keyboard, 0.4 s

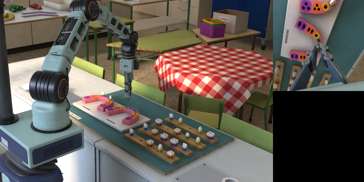R -24 749 1859, 0 100 0, 25 0 97, 11. Base. Camera 882, 1 37 93, 100 -2 0

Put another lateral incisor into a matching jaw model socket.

> a5 f4 w3 x4
